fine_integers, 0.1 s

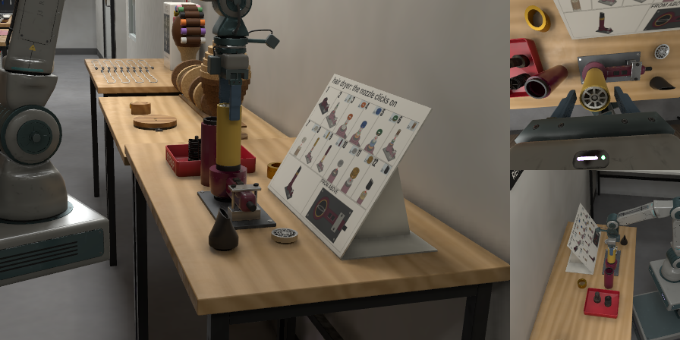R 441 -141 200, 0 0 -100, -36 -93 0, 72. Base. Camera -388 -1275 471, 60 75 -27, 79 -62 3
44069,-14117,20032,30866,-5736,-42,7165,0,0,0

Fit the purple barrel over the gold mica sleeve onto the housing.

44376,-13606,23419,30866,-5714,-57,7965,4,0,2
